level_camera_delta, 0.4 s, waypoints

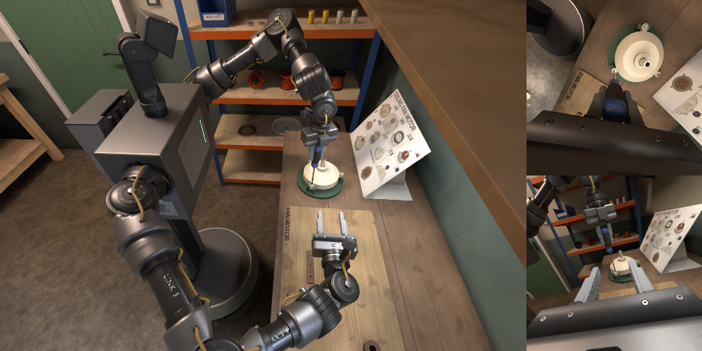R 169 617 410, 9 1 100, 100 0 -9, 50. L 164 610 663, 1 100 0, 96 -1 27, 29. Base. Camera 1628, -3 73 68, 100 4 0

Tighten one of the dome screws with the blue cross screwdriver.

R501500500 L500501501501602500471 B500500500
